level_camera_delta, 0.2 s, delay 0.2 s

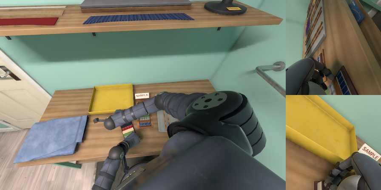R -170 747 359, 5 100 5, 8 -6 99, 0, tips 25 46 120, 24 56 125, 6 62 126, -10 43 56, -22 41 51. L -72 771 220, -22 86 46, -91 -1 -42, 35, tips 15 -13 124, 15 -81 125, 6 -43 74, -10 -40 66, -21 -39 60. Base. Head -42 52. Camera 795, 0 79 62, 100 0 0

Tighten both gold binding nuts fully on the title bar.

R501502497500500500522t494483504i500512500m500508500r500499503l500498503 L500507498499500498497t506497500i500500500m500500500r500500500l500500500 B500500500
